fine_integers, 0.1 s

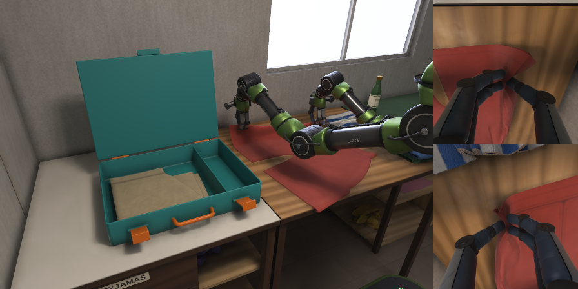R 728 -46 53, 0 0 -100, -99 11 0, 2, tips 0 -10 143, 12 9 144, -12 9 144. L 791 338 79, 0 0 -100, 99 -14 0, 0, tips 0 7 142, 12 -9 145, -12 -9 145. Base. Camera -256 950 620, 80 -37 -46, -43 -90 -1
72780,-4595,5286,21001,-23341,-74,167,0,-951,14255,1152,934,14432,-1151,918,14445,79065,33759,7928,23677,20622,67,0,0,744,14187,1152,-922,14462,-1152,-896,14451,0,0,0

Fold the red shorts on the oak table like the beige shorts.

71589,-4676,7103,20984,-23341,-78,0,0,735,13410,1151,-346,13895,-1152,-475,13836,76764,33657,11006,23696,20644,4,0,0,-838,13370,1151,464,13838,-1152,378,13904,2,-1,-1
